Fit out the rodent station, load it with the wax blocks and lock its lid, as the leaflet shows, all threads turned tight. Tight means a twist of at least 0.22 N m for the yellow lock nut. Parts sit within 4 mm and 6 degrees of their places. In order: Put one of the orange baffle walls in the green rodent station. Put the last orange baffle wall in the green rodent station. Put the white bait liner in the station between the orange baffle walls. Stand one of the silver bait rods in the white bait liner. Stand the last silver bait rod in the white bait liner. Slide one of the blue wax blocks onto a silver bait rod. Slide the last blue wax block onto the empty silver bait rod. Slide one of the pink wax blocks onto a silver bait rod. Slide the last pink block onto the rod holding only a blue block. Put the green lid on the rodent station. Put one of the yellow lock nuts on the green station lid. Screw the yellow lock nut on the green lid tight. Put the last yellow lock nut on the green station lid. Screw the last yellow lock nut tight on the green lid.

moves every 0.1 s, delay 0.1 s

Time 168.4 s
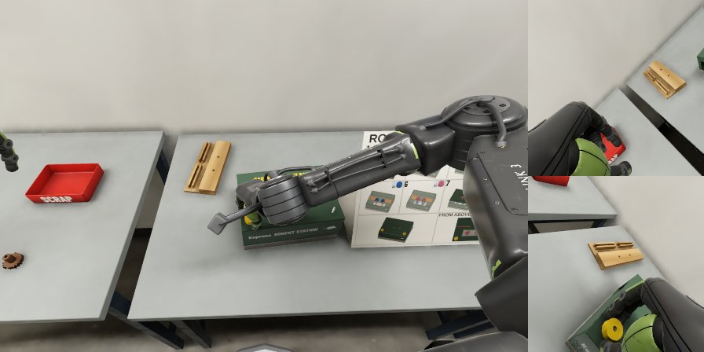C549 R494623328499600499463500593023t515526625i525563627m507563626r490543556l478542551e577555323 L402569316500600500485500401011t515471624i515435626m506456574r490460566l479461559e369541225

R502499498500546500500e458520503
R502500498500546499500t501503500e456504504
R502500497500547499500i499499500m499497499e454489504
R502499497500544500500i499498499e459483502
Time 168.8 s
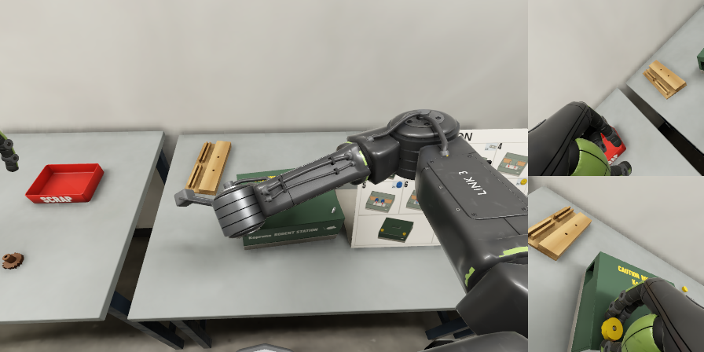C549 R494623328499600500530501596022t514527625i525564627m507563626r490543556l478542551e560561325 L402569316500600500485500401011t515471624i515435626m506456574r490460566l479461559e369541225

R501499499500528500500t502502499
Rm500498499e490495500
hold
hold
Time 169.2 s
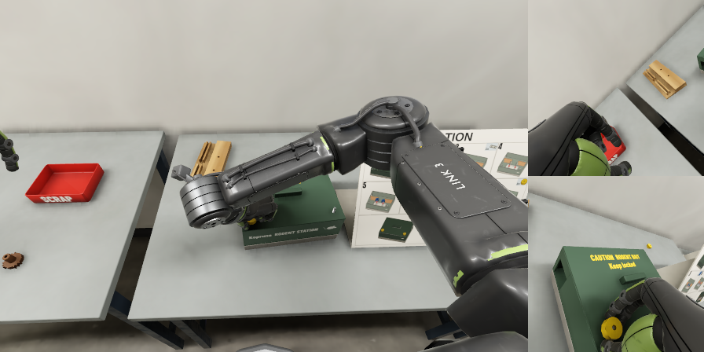C549 R495623327500600500566500575021t514527625i525564626m506563625r490543556l478542551e550556325 L402569316500600500485500401011t515471624i515435626m506456574r490460566l479461559e369541225

R502497500t503496500i499506499m501505499r500499501l500500501
R503497500501497500500t503494499i499511498m501510499r500498504l501498503
R502496500501488500500t502494499i498510498l500499503
R501496500500477500500t499498500i499504500m500505501r500498506l501498505
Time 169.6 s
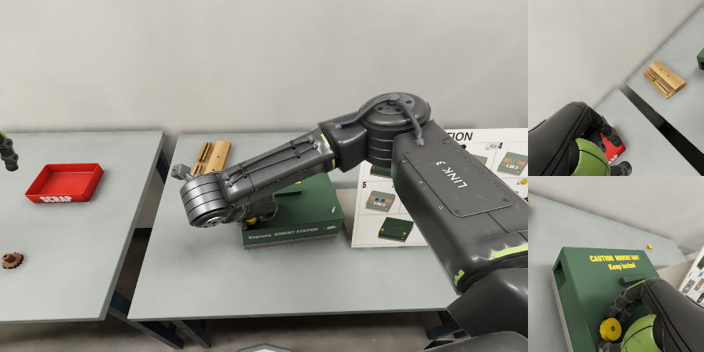C549 R495623327500600500565500576029t516523625i524569625m507567624r490542557l478541552e550555326 L402569316500600500485500401011t515471624i515435626m506456574r490460566l479461559e369541225

R501496501500465500500i500499501r500500504l500499503
R501498501500456500500r500500504e531479501
R501499500500451500500t499501500r500500502l500500502
R500499500500450500500r500500502e541479496
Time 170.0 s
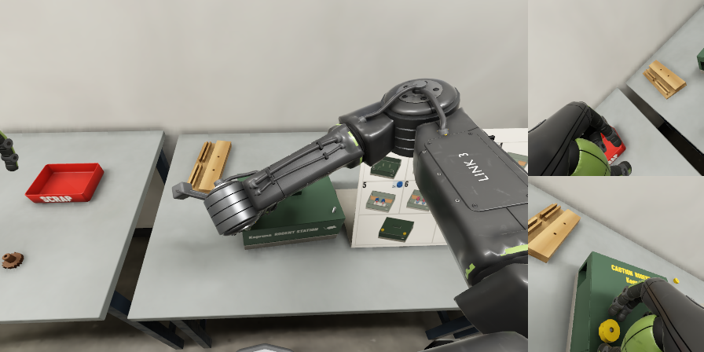C549 R495622328499600500522500598036t516521625i523572625m507572625r490541563l478539556e559549326 L402569316500600500485500401011t515471624i515435626m506456574r490460566l479461559e369541225

R500499499500450500500r500500502
R499499499500450500500l500500502
R500499499500450500500r500499501e533482489
R500499500500451500500l501500501
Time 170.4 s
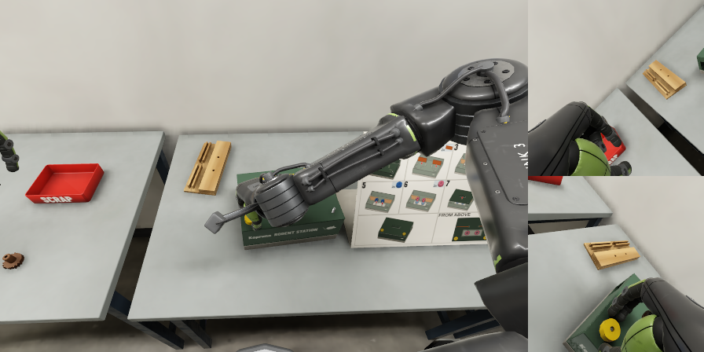C549 R494622328500600500450500587035t515521624i524572625m507572625r490541565l478539558e576542323 L402569316500600500485500401011t515471624i515435626m506456574r490460566l479461559e369541225

R499500500499453500500e504468494
R498501499499456500500
R499499501500469501500
hold
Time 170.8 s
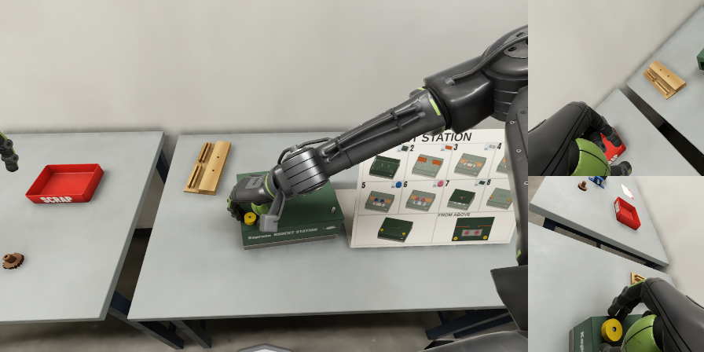C549 R494623327501600499406501534035t515521624i524572625m507572625r490540566l479539559e578529321 L402569316500600500485500401011t515471624i515435626m506456574r490460566l479461559e368541225

R501498500500497501500
hold
hold
Rt500502500i500499500m500499500
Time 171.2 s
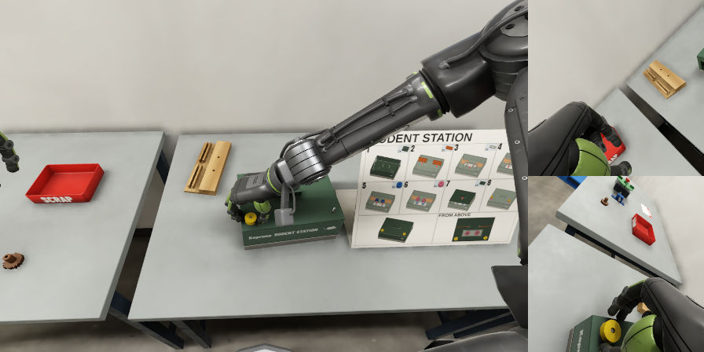C549 R494623328500600499403500523035t515521624i524572625m507572625r490540566l479539559e575524320 L402569316500600500485500401011t515471624i515435626m506456574r490460566l479461559e369541225

R500500500500501500500t500505500i500495500m500495500
R501500500500502500500t500505500i500495500
R502500500500504500500t500505500i500495500m500495500
R502499500500506500500t500499500i500495500m500495500
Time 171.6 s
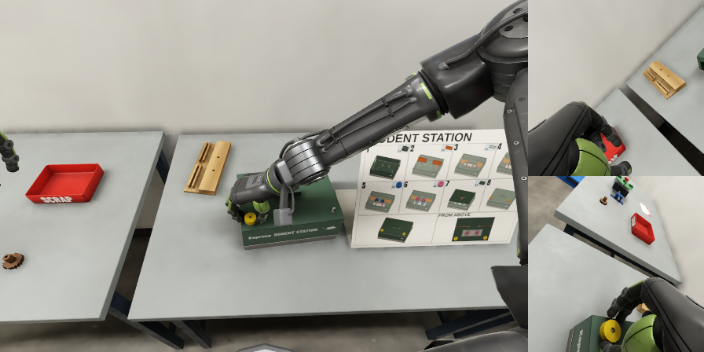C549 R494623328500600499403500524028t515525625i524568625m507568625r490540566l479539559e576524320 L402569316500600500485500401011t515471624i515435626m506456574r490460566l479461559e369541225

R501499499500511500500t500506498i500497499m499498499
R502500499500519500500t502524492i499490497m499490496r500501498l500500498
R503501499500534500500t505542481i497480492m499482491r500500497
R502500499500547500500t509552468i496473487m499476487l500500497e499540505
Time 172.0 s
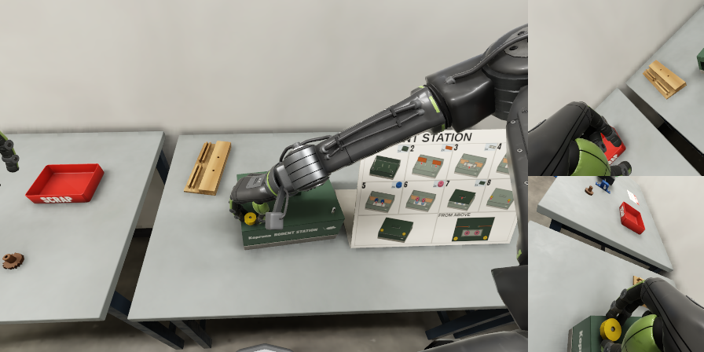C549 R494623328500600499408501540020t514528624i524563625m506563624r490540565l479539559e581533321 L402569316500600500485500401011t515471624i515435626m506456574r490460566l479461559e369541225

R501499500501554501500t509548471m499479489r500500497
R501499500501555501500t509545474i496474488m499481490r500500497l501500498e465523512
R501499500501556500500t509540479i497478491m500484492l501501498
R502499500501556500500t508534484i498482493m501488494r500500497l501501498e449519508
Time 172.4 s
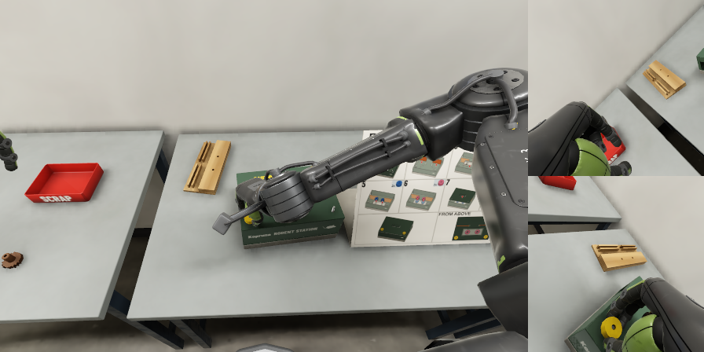C549 R494623328499600499459501591015t513531623i523563625m504560623r491540562l479540556e576546324 L402568316500600500485500401011t515471624i515435626m506456574r490460566l479461559e369541226

R502499500501557500500t507528489i498486495m501491496l500500498
R502499500500557500500t506520494i498490497m501495498r499500497l500500498e453511502
R502499500500556500500t505514496i498493498m500498499r499501497l500500498e458506500
R502499500500554499500t505511498i499494499m500499500e460499498
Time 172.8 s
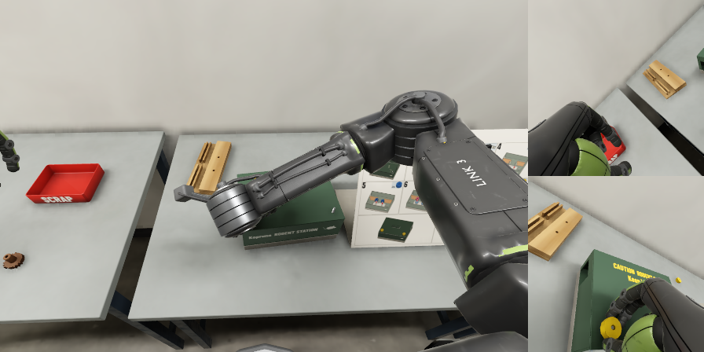C549 R495623328499600499539501592017t513530624i524563625m506560623r490540559l479540553e557554326 L402569316500600500485500401011t515471624i515435626m506456574r490460566l479461559e369541226

R502499500500536499500t505511497m500500501l500501499e473495498
R502499500501515499500t505516496i498492498m500498500r500502499
Rt505519494i498490497m500496498l500501499
Rt505518495
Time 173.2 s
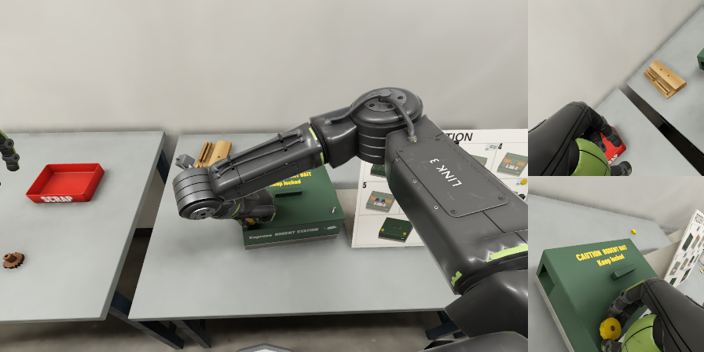C549 R495623327500600500580500560018t514529624i524563625m506561624r490541556l478541552e547553326 L402569316500600500485500401011t515471624i515435626m506456574r490460566l479461559e369541226

R502499501500500500500t504515496i499493497
R502499501500499500500t502506499i499497499m500499500
R502499501500497500500t500499500i500501500m500501501l500500501
R502498501500489500500t500497500i500503501m500504501r500499500
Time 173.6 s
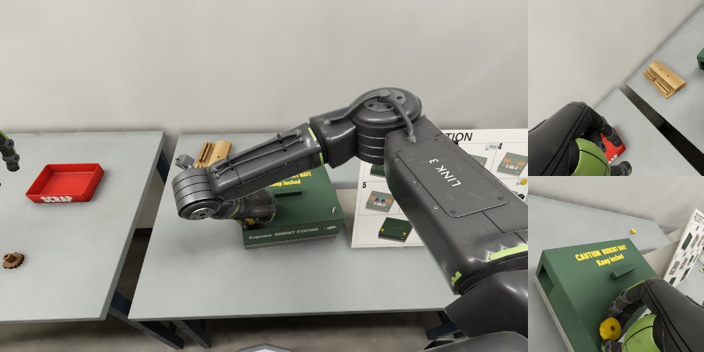C549 R495623327500600500580500560018t514528624i524563625m506560624r490542556l478542551e547553326 L402569316500600500485500401011t515471624i515435626m506456574r490460566l479461559e369541226

R501496501500479500500t500496499i500505500m500506500
R501497501500465500500t501494500i500508500m500509500r500499502l501498503e515482502
R501498501500453500500t501495500i500506500m500507501r500499506l500499503
R501499500500447500500t501499500m500505501l501498505e532479500
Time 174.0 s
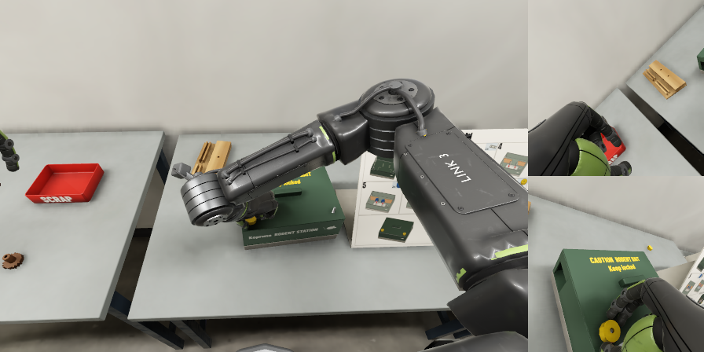C549 R495622328499600500558500581029t514523624i524568625m506566624r490541557l478541552e551549326 L402569316500600500485500401011t515471624i515435626m506456574r490460566l479461559e369541225

R500499499500447500500
R500498500500447500500r500500502l501499504e540480495
R500498500500447500500r500500502l500500502
R500499500500446500500r500500502l500500502e541481490
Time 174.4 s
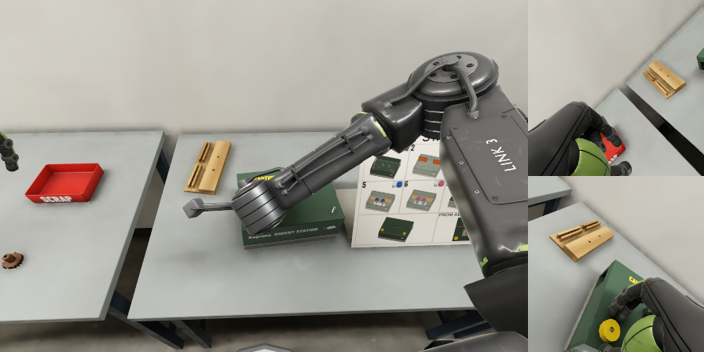C549 R495622328500600499484501599035t515522624i524572626m506571625r490541562l479539557e566540325 L402569316500600500485500401011t515471624i515435626m506456574r490460566l479461559e369541225

R500500500500447500500r500500502
R499500500500448500500r500500502e516474491
R499501499500450500500
R499500500500466501500
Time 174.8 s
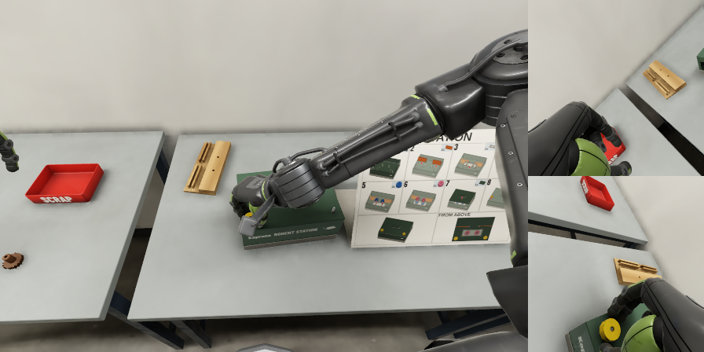C549 R494623328501600499419501558035t515522624i524572626m506571625r490541565l479539559e578532321 L402569316500600500485500401011t515471624i515435626m506456574r490460566l479461559e369541225

R500498502500486501500
hold
hold
hold
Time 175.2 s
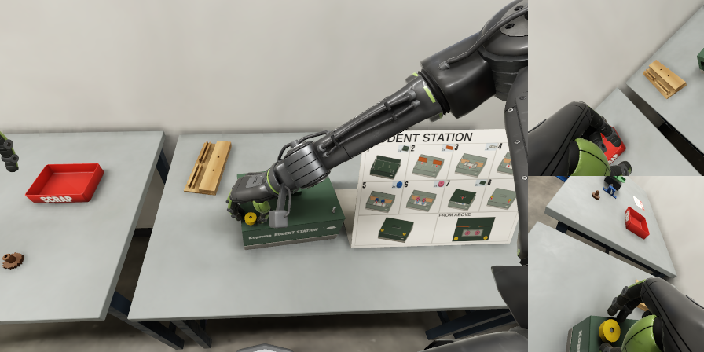C549 R494623328500600499405500531035t515522624i524572626m506571625r490541566l479539559e575524320 L402569316500600500485500401011t515471624i515435626m506456574r490460566l479461559e369541225

hold
R500500499500501500500t500508500i500494500m500495500
R500500498500502500500t500509500
R501500498500503500500t500504500i500494500m500495500
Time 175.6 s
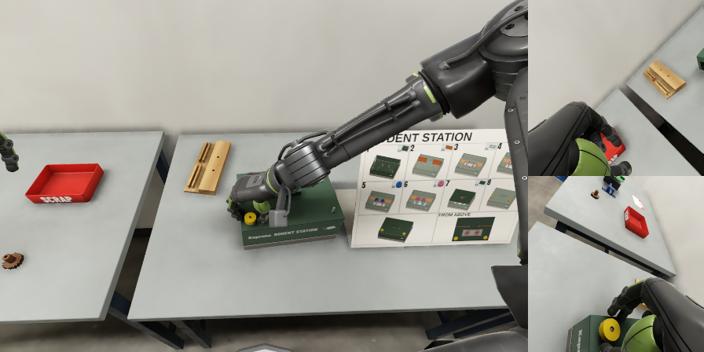C549 R494623328500600499405500531032t515523624i524570626m506570625r490541566l479539559e575524320 L402569316500600500485500401011t515471624i515435626m506456574r490460566l479461559e369541225

R501499499500505501500t501497500i500495500m500495500
R501499499500512501500t502514497i499493498m500494498r500500499l500500499
R501500499500520500500t505534487i498485494m500486493r500500497l500500498
R502500499500534500500t508549474i496477490m499480489l501500497
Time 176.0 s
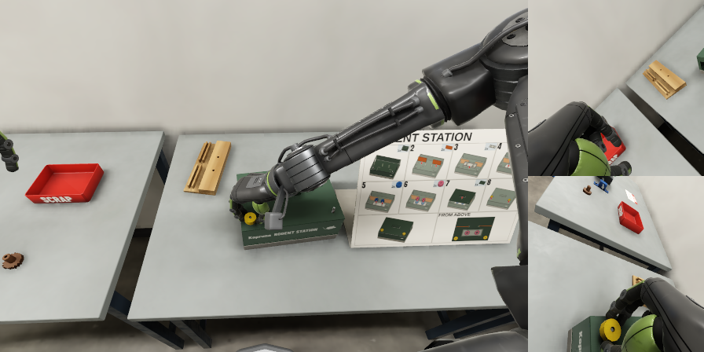C549 R494623328500600499409500540023t514525624i524563625m506563625r490541566l478539559e578528321 L402569316500600500485500401011t515471624i515435626m506456574r490460566l479461559e369541225

R502499499500547500500t508546475i496478490m499482490r500500497e491532507
R501499499500553501500t510543478i497476490m500482492r500500497l501501497
R500499499501554501500t510537482i499478492m501489495e460520511
R499498499501554500500t510532486i496482493m500491496r500500497l500501498
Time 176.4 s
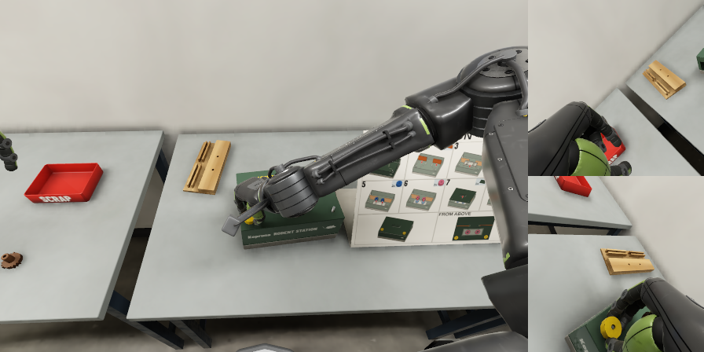C549 R494622328499600499449501586013t510532623i525563625m506557622r490540562l479539556e576540323 L401568316500600500485500401011t515471624i515435626m506456574r490460566l479461559e368541225

R498498498501554500500t513523491i490487495m499495498l500500498e450520507
R499499499500554500500t515515496i493490497m500499500r500501497l500500498
R500499499500554500500t516509498i495492498m500502501l500501498e459521500
R500499500500554500500t513507499i497493498m500505502r499501498l500501498e463517498
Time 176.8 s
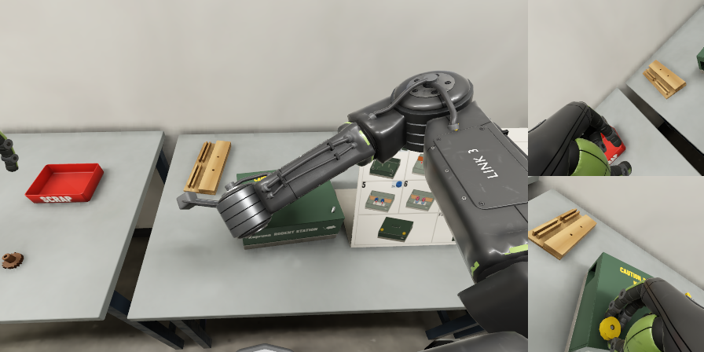C549 R495623328499600499525501597012t508533623i525563625m506557622r490541559l479540553e558549327 L402569316500600500485500401011t515471624i515435626m506456574r490460566l479461559e369541226

R500499501501550500500t509505499i498494498m501506502r499501498e465503497
R500499501501532500500t506504499i499495498m501506502l500501499
R500499502501513500500i499494498m500501500r500501500e489496499
Rt505510498i499492498m500497499l500500501
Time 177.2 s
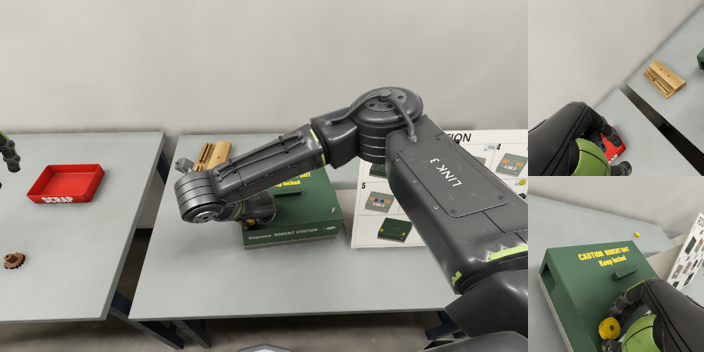C549 R495624327500600500579500562020t514528624i523564625m506563624r490542556l478541551e546554326 L402570316500600500485500401011t515471624i515435626m506456574r490460566l479461559e369541226

Rt506519495i499489497m500493497r500500501
Rt505519495i499490497
R501499501500499500500t502506499i500497499m499500500l500500499
R501499501500496500500t500498500i500502500m500504501r500500499
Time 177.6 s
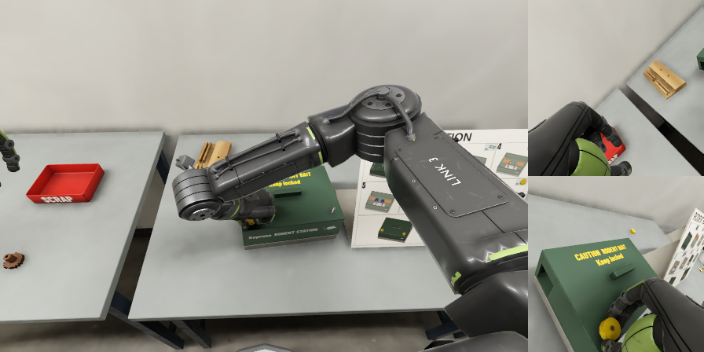C549 R495623327500600500580500560018t514528624i523563625m506560623r490542557l478541552e546553326 L402569316500600500485500401011t515471624i515435626m506456574r490460566l479461559e369541226

R501497502500488500500t500496500i499504500m500506501
R501496501500478500500t500494500i499505500m500507501
R501496501500464500500t501495500i500506500m500507501r500499502l500500503e518482503
R501498500500452500500t502497500i501505500r500499506l501499503e526477502
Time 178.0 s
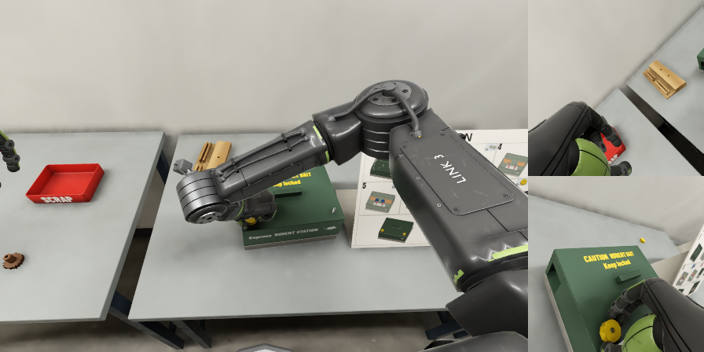C549 R495623328500600500569500573027t513524624i523567625m506566625r490542556l478541551e548550326 L402569316500600500485500401011t515471624i515435626m506456574r490460566l479461559e369541225

R501499500500447500500t502499500m500503500r500499506l501498506
R500499500500447500500m500502500r500499503l501499503e538481498
R500499500500447500500t500501500r500500502l500500503
R500499500500446500500r500500502l500500502e542482492
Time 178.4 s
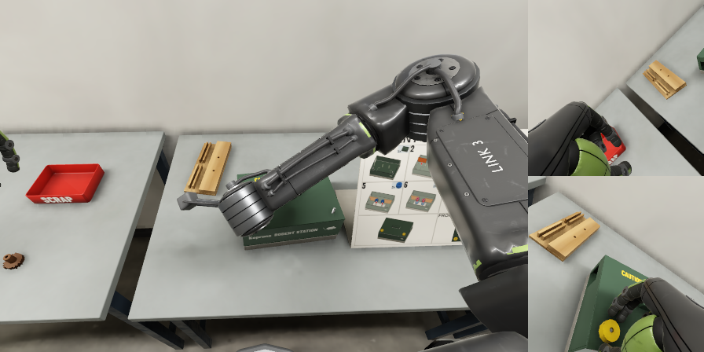C549 R495623328500600499502501600035t515521624i524571625m506571625r490540562l478540556e561541326 L402569316500600500485500401011t515471624i515435626m506456574r490460566l479461559e369541225

R500499499500446500500r500500502
R499499499500447500500r500500502e530479490
R499500500500448500500r500500502l501500501e513472491
R499501500500451501500
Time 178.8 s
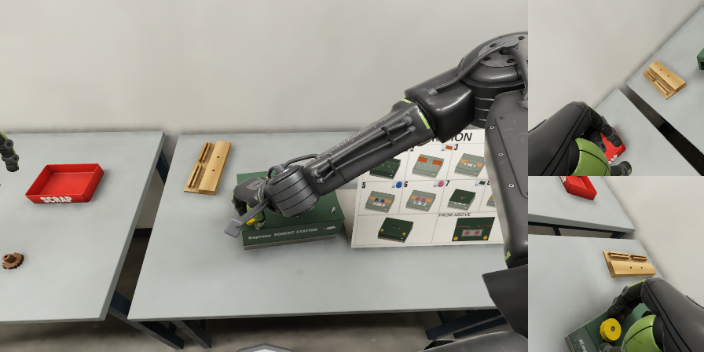C549 R494623327501600499430501571034t515522624i524571625m506572625r490540564l478540558e577534322 L402569316500600500485500401011t515471624i515435626m506456574r490460566l479461559e369541225

R499500501500468501500
R500498502500488501500l500499501
R501499500
hold
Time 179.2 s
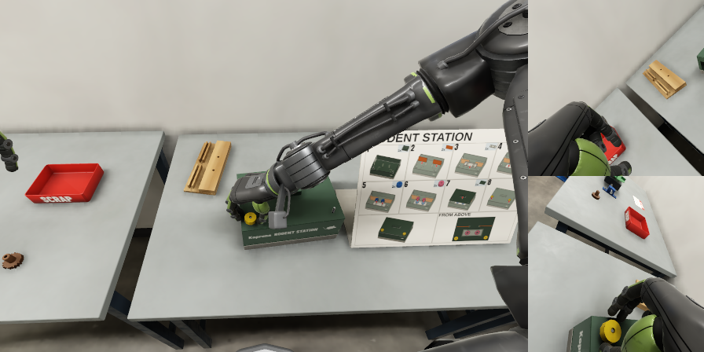C549 R494623328500600499405500530034t515522624i524572625m506572625r490540566l479539559e574523320 L402569316500600500485500401011t515471624i515435626m506456574r490460566l479461559e369541225

Rt500505500i500496500m500496500
R501499500500501500500m500495500
R501499500500502500500t500505500i500495500
R501499500500503500500t500499500i500495500m500495500
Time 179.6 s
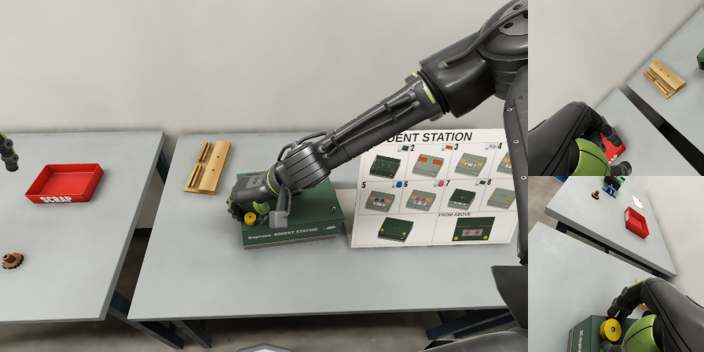C549 R494623328500600499405500531029t515525625i524569625m506568625r490540566l479539560e574523320 L402569316500600500485500401011t515471624i515435626m506456574r490460566l479461559e369541225

R501499500500505500500i500495500m500495500
R501500499500511500500t500507498i500499499m500498499
R502500499500519500500t502527492i499491497m500492496r500500498l500501498e519531502
R503500499500533500500t506545479i497482492m499483491r500500497l501500497
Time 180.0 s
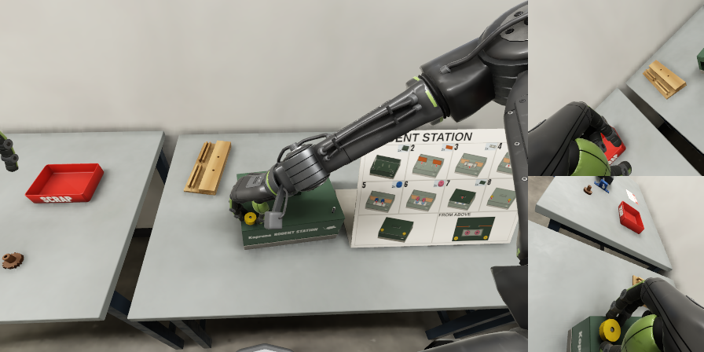C549 R494623328500600499408500540024t515524624i524564625m506563625r490540566l479539560e577526321 L402569316500600500485500401011t515471624i515435626m506456574r490460566l479461559e369541225

R503499500500546501500t510554467i496474488m499477487l501500497e497538506
R501499500501552501500t510549470m499480489r500500497l501501497
R500498500501554500500t511546473i495472487m500481490r500500497l501501497e461522511
R500498500501554500500t511541478i495478491m500484492 Le500497500
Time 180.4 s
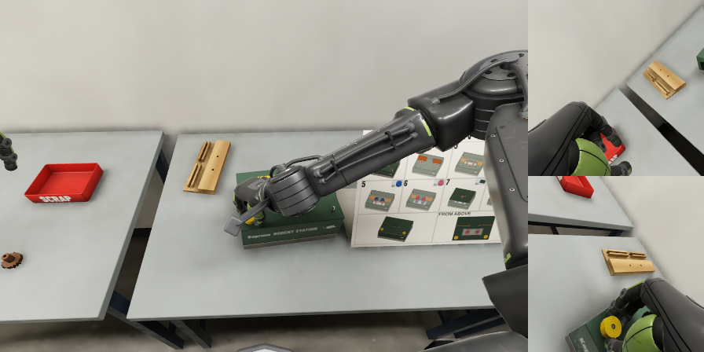C549 R494623328499600499447501585014t511532623i525563625m505559622r490540563l479539556e577541323 L401568316500600500485500401011t515471624i515435626m506456574r490460566l479461559e368541225

R499498500501554500500t513533485i494481493m500493497r500500497l500500498e451513508
R500498500501554500500t514526490i495485495m501497500l500500498e453515504
R501498500501554500500t514519494i498488497m502501501r500501497l500500498e460518501
R501498501501554500500t513512497i498492498m502504502r500501497l500501498
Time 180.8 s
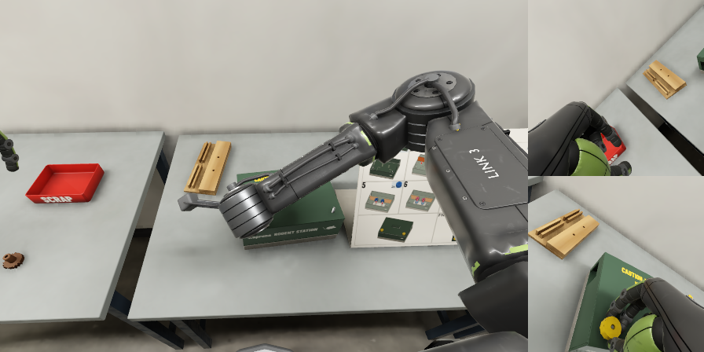C549 R495624328499600499522501597011t508533623i524564625m504555622r490540559l479540553e559549327 L402569316500600500485500401011t515471624i515435626m506456574r490460566l479461559e369541226

R500499501500552500500t511507498i497494498m501506502e467512497
R500499502500535500500t509505499i498496498m501507502r499501498l500501499e477499498
R501498502501515500500t507504499i499497499r499502499
Rt507508499i499494499m500499500r500502500
